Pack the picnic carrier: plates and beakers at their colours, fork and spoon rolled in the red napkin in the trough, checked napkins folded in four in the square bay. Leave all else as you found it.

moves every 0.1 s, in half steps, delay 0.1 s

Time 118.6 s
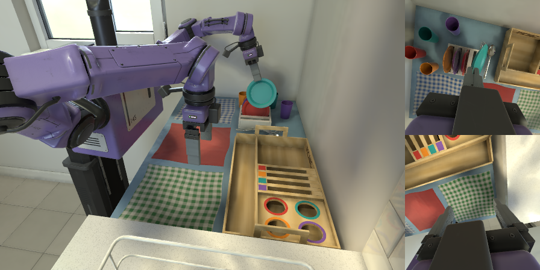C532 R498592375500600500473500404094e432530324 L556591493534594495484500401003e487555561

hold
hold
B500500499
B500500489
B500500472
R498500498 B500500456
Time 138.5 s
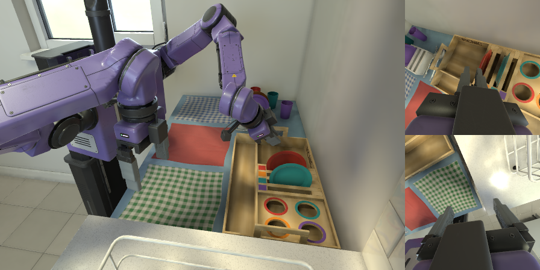C532 R472587350500600500459500409094e398548315 L554604408560573533508535407016e514533468

L512472621e506470616
L508480623502498508500e506482620
L504490624501498516500e506494626
L502500624501500522500e506506628
L500506626503500524500e502516630
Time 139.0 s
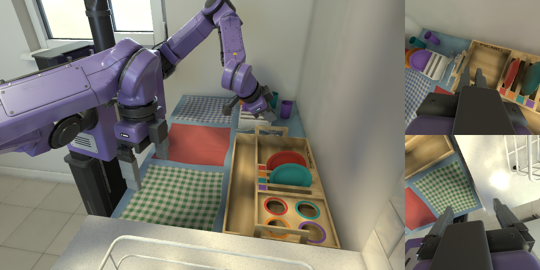C532 R472586350500600500459500409094e398548315 L556599434557576532506535407016e516527497

L500510626503500526500e496524628
L498510626503500526500e488534628
L496510624503500526500e482540625
L496512626503500526500e476548623
L496510626503500526500e470556617
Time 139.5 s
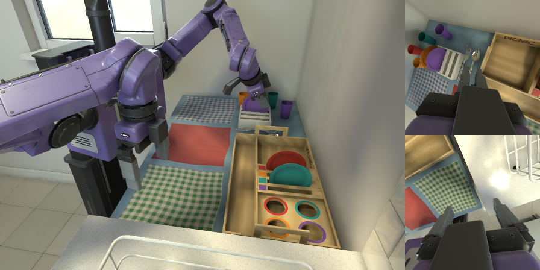C532 R472587350500600500459500409094e398548315 L555600457545583532500536407016e514532519

L498510626503500526500
L496510626503500526500
L496510624503500526500
L496512624503500526500
L498516620503500524500e458594576
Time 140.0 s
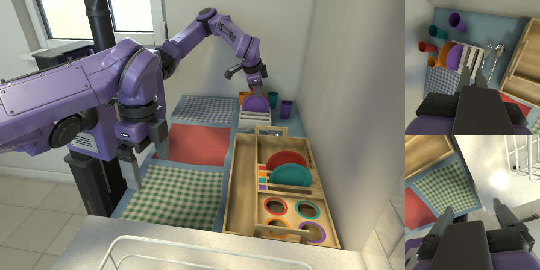C532 R472586350500600500459500409094e398548315 L555602482530590533493536407016e507545542

L503524604e465602562
L506530584e472594545
L509528563e476572531
L508524544e483552519
L505514528502500502500
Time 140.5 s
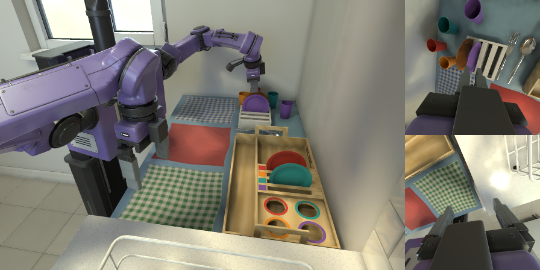C532 R472586350500600500459500409094e398548315 L555606503520592533488536407016e498566555

hold
hold
hold
hold
L502506502
L504512504
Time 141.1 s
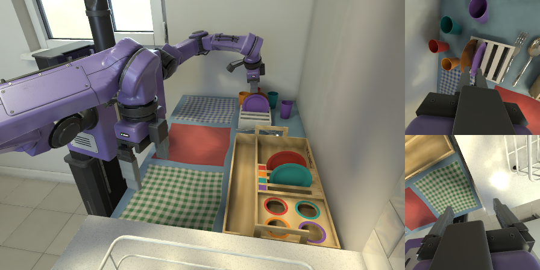C532 R472586350500600500459500409094e398548315 L556608506519592533488536407016e498568556

L504522506502498500500
L506528508
L506528510
L506526510
L504520508
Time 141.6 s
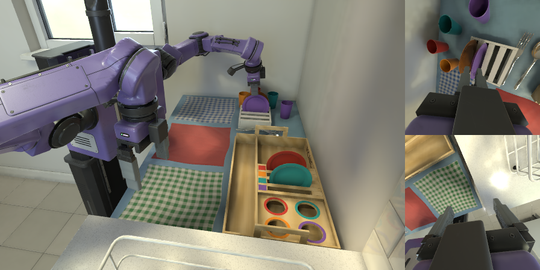C532 R472586350500600500459500409094e398548315 L557612507519592535489537408016e498569556

L502516506
hold
hold
hold
L500500500
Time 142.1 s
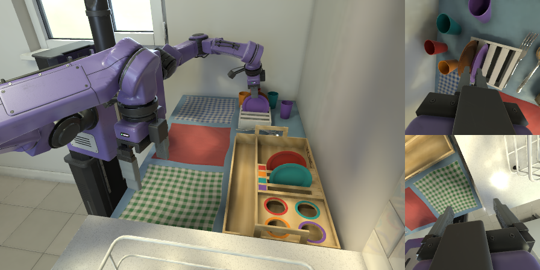C532 R472586350500600500459500409094e398548315 L557615508519592535489537408016e497571557

hold
hold
L500500500500500498493
hold
L500500500500500500497
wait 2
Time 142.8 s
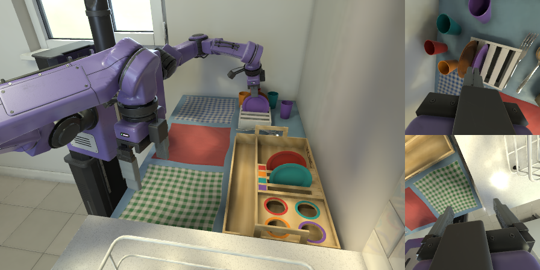C532 R472586350500600500459500409094e398548315 L557615508520592534489537408003e497571557

hold
L500500500500500500497
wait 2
L500490500
L500478500
L500460502
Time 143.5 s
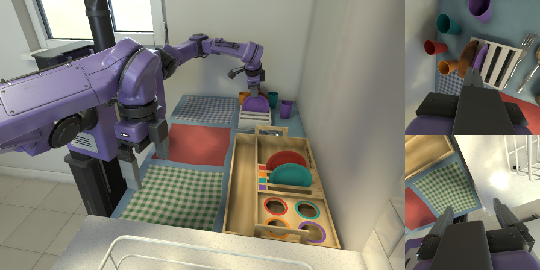C532 R472586350500600500459500409094e398548315 L557615508519592535489537408003e497571557

L502446502
L502434498
L506426494
L511418486
L513412481
